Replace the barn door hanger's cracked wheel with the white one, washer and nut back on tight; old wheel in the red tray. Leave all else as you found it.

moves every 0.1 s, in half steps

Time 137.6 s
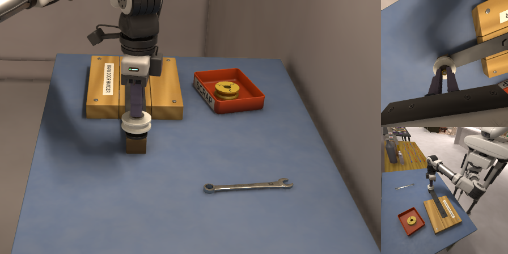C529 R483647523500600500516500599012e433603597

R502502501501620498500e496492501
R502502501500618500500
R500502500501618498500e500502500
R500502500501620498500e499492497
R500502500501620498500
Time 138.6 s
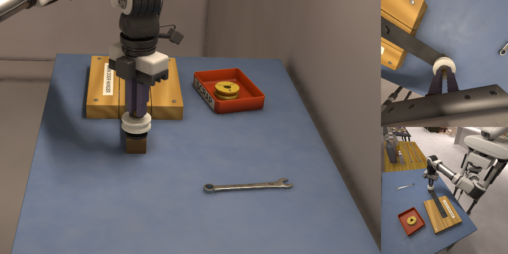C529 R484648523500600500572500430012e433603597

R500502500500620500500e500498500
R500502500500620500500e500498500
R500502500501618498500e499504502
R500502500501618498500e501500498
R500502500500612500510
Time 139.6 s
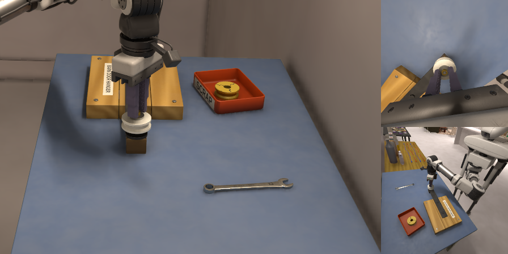C529 R484648523500600500457500410020e434605597

R500500500500408500500e488464498
R498500499500386500500
R500500500500380500500
R500500500500380500500
R500500500498380499500
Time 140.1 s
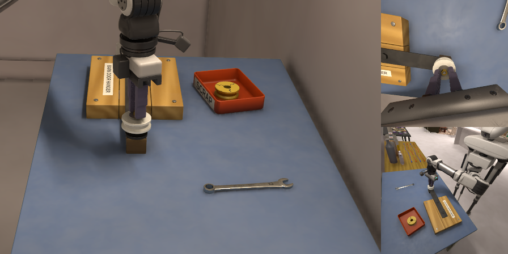C529 R484648523500600501556500417020e431595596

R500500500498382499500e494486500
R500500500497382501500e496492501
R500500500497380501500e502506501
R500498500500380500500e498498499
R500500500500382500500e504508501
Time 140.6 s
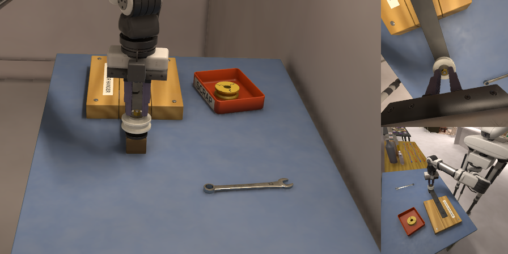C529 R483648523500600500599500512020e429593595

R500500500500382500500e500498500
R500500500500380500500e502504501
R500500500500380500500e498496499
R500500500498380499500e500502500
R500500500498380499500e496494501
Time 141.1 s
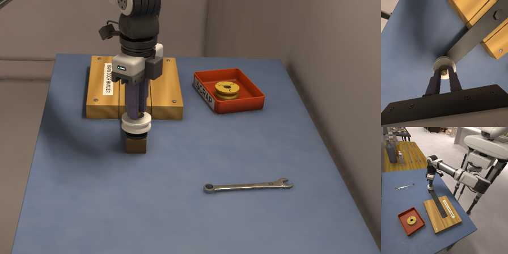C529 R483648523500600500535500594020e429593595

R500500500500382500500e502504501
R500500500500382500500e501498498
R500500500500380500500e502506501
R500500500500380500500e500498500
R501500498498382499500e502504501
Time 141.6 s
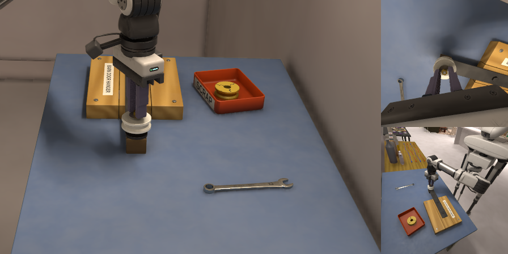C529 R483648523500600500433500575020e430593595

R500500500498382499500e498496499
R500500500499380502500e498496499
R500500500499388502480e503500497
R500500500500428500500
hold
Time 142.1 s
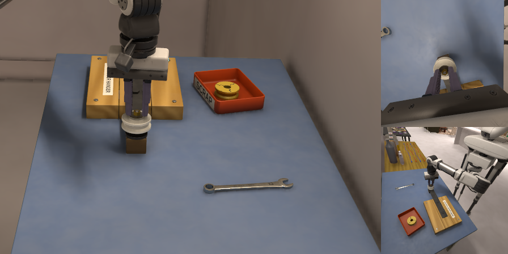C529 R483648523500600500400500498014e429593595

hold
hold
hold
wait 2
R500500500500548500500
R500500500500596500500e514542507
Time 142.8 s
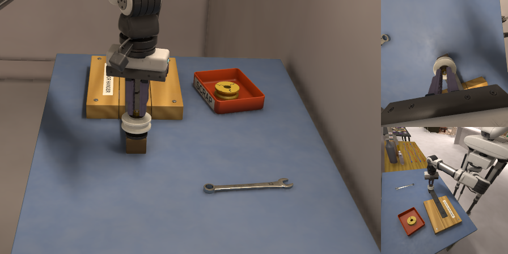C529 R483648523500600500402500521012e430593596

R500500500500618500500
R500500500500618500500
R500502500500618500500
R500502500500620500500e506518500
R500502500501620498500e503504499
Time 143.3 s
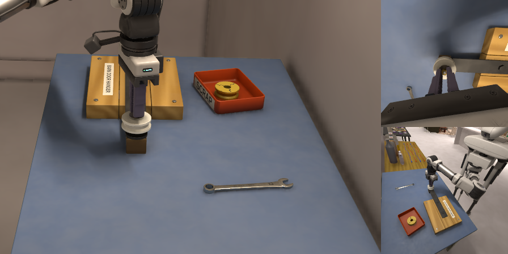C529 R483648523500600500474500596012e433603597

R500502500501618498500
R500502500501618498500e501498498
R500502500502620501500
R500502500502620501500e500500500
R500502500500620500500e498494499
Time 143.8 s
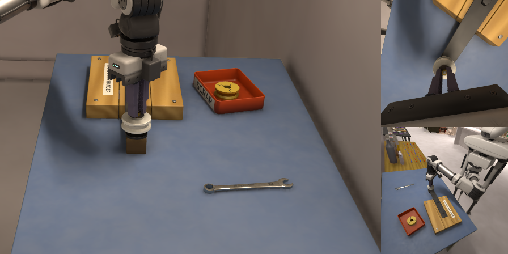C529 R483648523500600500573500568012e433604597

R500502500501620498500
R500502500501620498500e498494499
R500502500500618500500
R500502500500618500500e498494499
R500502500500620500500e498494499
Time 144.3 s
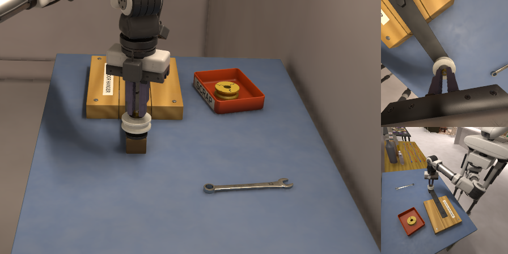C529 R483648523500600500594500467012e433604597

R500502500500620500500
R500502500501620498500e500500500
R500502500501618498500
R500502500501618498500e500502500
R500502500500620500500e498496499
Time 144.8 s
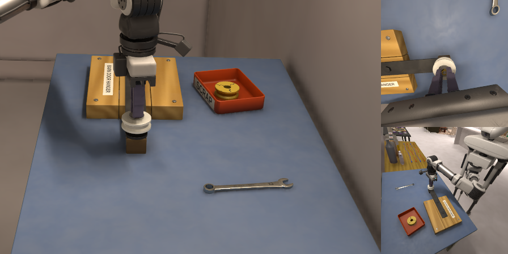C529 R483648523500600500514500401012e433604597

R500502500500620500500
R500502500501612498510
R500502500501572498508
hold
hold
